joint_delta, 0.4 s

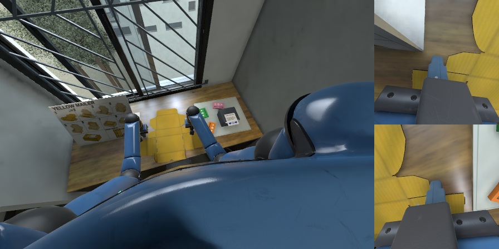R joints -7 2 91 0 -93 16, 449 -171 19, 0 0 -100, -16 -99 0, 0. L joints -7 12 79 0 -91 -3, 505 164 19, 0 0 -100, -17 -99 0, 0. Torso joints 709. Base. Camera 90 -19 864, 42 -14 -89, -31 -95 0

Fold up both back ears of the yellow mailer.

R489511470500516506500 L482503476501519523501 B500500500
